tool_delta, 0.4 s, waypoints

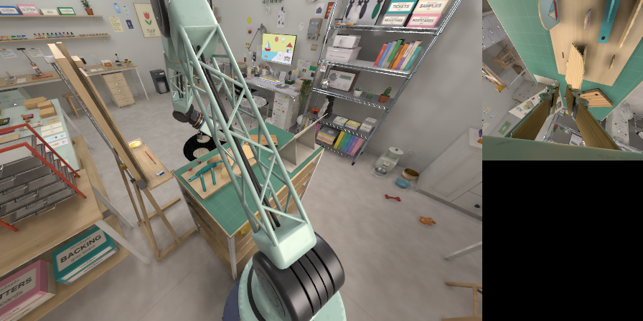R -51 592 819, 70 69 16, -49 31 81, 19. Camera 770, 0 67 74, 100 0 0

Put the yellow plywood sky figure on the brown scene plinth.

R545557502532487463506
